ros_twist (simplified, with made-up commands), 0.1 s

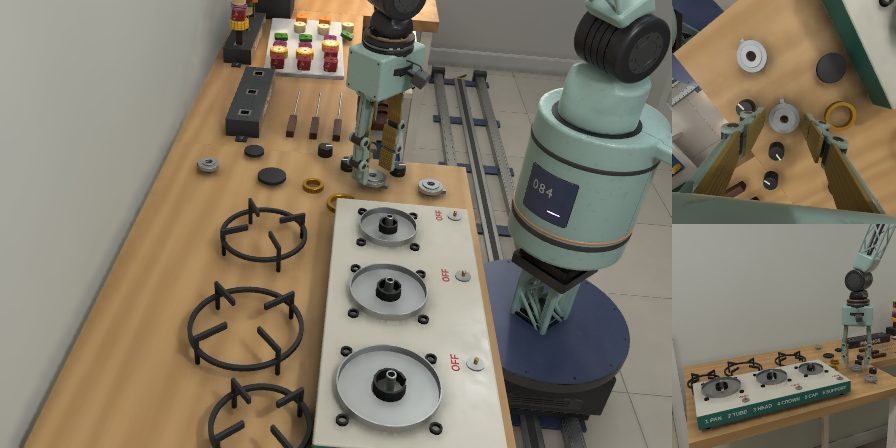R 572 -139 46, 0 0 -100, 99 11 0, 66. Base. Camera 1406 683 743, -54 -60 -59, -77 63 7

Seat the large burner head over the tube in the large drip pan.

twist: {linear: {x: 0.001, y: -0.001, z: -0.022}, angular: {x: 0.00, y: 0.00, z: 0.00}}
gripper: {position: 0.066}
cmd_vel: {linear: {x: 0.000, y: 0.000}, angular: {z: 0.00}}
